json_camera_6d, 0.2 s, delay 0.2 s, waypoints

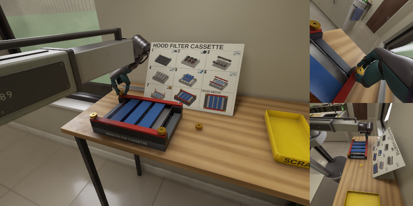R -155 -53 788, 8 86 51, -97 -5 24, 19, tips 16 30 121, 24 63 123, 6 65 122, -8 28 65, -17 31 56. Base. Camera 425, -6 -86 -50
{"arm": {"position": [-0.155, -0.053, 0.788], "rotation": [-0.228, 0.513, -0.828, -0.970, -0.050, 0.236], "gripper": 0.019, "thumb": [0.016, 0.030, 0.121], "index": [0.024, 0.063, 0.123], "middle": [0.006, 0.065, 0.122], "ring": [-0.008, 0.028, 0.065], "little": [-0.017, 0.031, 0.056]}, "base": [0.000, 0.000, 0.000]}

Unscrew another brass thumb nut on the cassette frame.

{"arm": {"position": [-0.155, -0.054, 0.789], "rotation": [0.000, 0.506, -0.862, -0.998, 0.060, 0.035], "gripper": 0.020, "thumb": [0.016, 0.028, 0.121], "index": [0.024, 0.064, 0.123], "middle": [0.006, 0.066, 0.122], "ring": [-0.009, 0.028, 0.065], "little": [-0.017, 0.031, 0.055]}, "base": [0.000, 0.000, 0.000]}
